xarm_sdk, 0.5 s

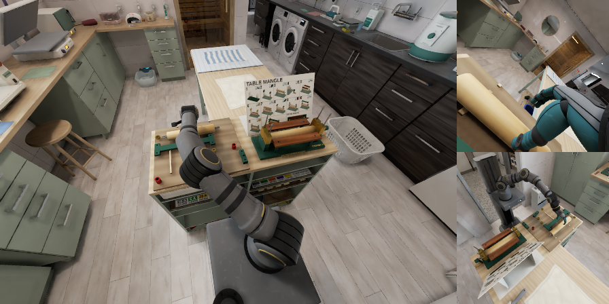R 687 191 113, 17 0 -99, 98 -1 17, 67, tips 12 -1 104, 17 79 105, 4 79 105. Base. Head -13 52. Camera 14 143 685, 60 -14 -79, -23 -97 0
arm.set_servo_cartesian([686.8, 191.2, 113.2, 170.1, -0.4, 89.4])
arm.set_gripper_position(705)
arm.move_thumb(12.2, -0.8, 104.3)
arm.move_index(17.5, 78.7, 105.4)
arm.move_middle(4.0, 78.7, 105.1)
base.move(0.0, 0.0, 0.0)
head.move(-13.1, 51.9)

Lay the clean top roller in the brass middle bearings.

arm.set_servo_cartesian([698.9, 201.8, 86.1, 170.0, -0.1, 91.7])
arm.set_gripper_position(707)
arm.move_index(17.4, 78.9, 105.4)
arm.move_middle(4.0, 78.9, 105.1)
head.move(-13.2, 51.9)
